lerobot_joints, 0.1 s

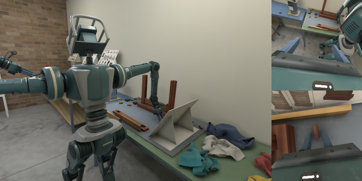R joints 45 113 -130 100 -100 35 -14, -116 -593 26, -50 -6 -86, -12 99 0, 34. L joints 95 83 -74 106 150 -83 -61, 362 258 446, -3 -86 -51, -100 4 -1, 110. Torso joints 400. Base. Camera -813 390 620, 71 -66 -26, -67 -74 3
{"right_j1.pos": 44.8, "right_j2.pos": 112.5, "right_j3.pos": -130.1, "right_j4.pos": 99.9, "right_j5.pos": -100.1, "right_j6.pos": 35.1, "right_j7.pos": -13.7, "right_grip.pos": 31, "left_j1.pos": 95.5, "left_j2.pos": 83.0, "left_j3.pos": -73.7, "left_j4.pos": 106.1, "left_j5.pos": 150.1, "left_j6.pos": -82.9, "left_j7.pos": -61.1, "left_grip.pos": 100, "t1.pos": 399.6, "forward.pos": 0.0, "left.pos": 0.0, "turn_left.pos": 0.0}

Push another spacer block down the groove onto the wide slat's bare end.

{"right_j1.pos": 44.8, "right_j2.pos": 112.4, "right_j3.pos": -130.1, "right_j4.pos": 99.8, "right_j5.pos": -100.0, "right_j6.pos": 35.1, "right_j7.pos": -13.8, "right_grip.pos": 0, "left_j1.pos": 95.5, "left_j2.pos": 83.0, "left_j3.pos": -73.7, "left_j4.pos": 106.1, "left_j5.pos": 150.1, "left_j6.pos": -82.9, "left_j7.pos": -61.1, "left_grip.pos": 100, "t1.pos": 399.6, "forward.pos": -0.1, "left.pos": 0.0, "turn_left.pos": 0.0}
